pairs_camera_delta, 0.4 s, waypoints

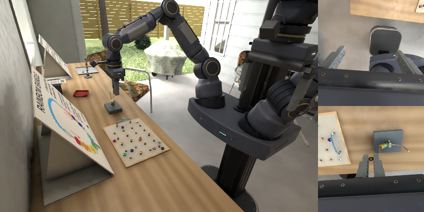R -204 -66 837, -4 88 47, -53 -42 74, 10. L 253 -27 420, -5 88 47, -53 -42 74, 110. Base. Camera 466, 5 -88 -47

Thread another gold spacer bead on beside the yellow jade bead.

R: position x=-18 y=-4 z=+16 rotation rx=+0.1 ry=-0.1 rz=+0.1 grip=-10 | L: position x=+0 y=+0 z=+0 rotation rx=-0.1 ry=+0.0 rz=+0.0 | base forward=+0 left=+0 turn_left=+0.0
